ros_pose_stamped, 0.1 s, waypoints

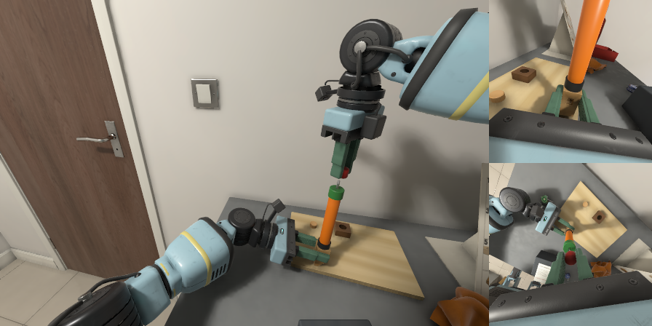R 581 -192 273, 1 0 -100, 58 -81 0, 21. L 574 -189 51, -19 -96 -19, -98 19 0, 28. Base. Camera 224 0 465, 90 0 -45, 0 -100 0
right_pose: {position: {x: 0.5805, y: -0.1916, z: 0.2734}, orientation: {x: 0.952, y: 0.305, z: 0.002, w: 0.001}}
right_gripper: {position: 0.0208}
left_pose: {position: {x: 0.5745, y: -0.1888, z: 0.0514}, orientation: {x: 0.489, y: -0.598, z: 0.404, w: 0.490}}
left_gripper: {position: 0.0281}
base: {forward: 0.0000, left: 0.0000, turn_left: 0.000}

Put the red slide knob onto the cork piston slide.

right_pose: {position: {x: 0.5809, y: -0.1886, z: 0.2580}, orientation: {x: 0.954, y: 0.300, z: 0.002, w: 0.000}}
right_gripper: {position: 0.0001}
left_pose: {position: {x: 0.5746, y: -0.1877, z: 0.0484}, orientation: {x: 0.491, y: -0.600, z: 0.401, w: 0.488}}
left_gripper: {position: 0.0000}
base: {forward: -0.0001, left: -0.0001, turn_left: 0.000}
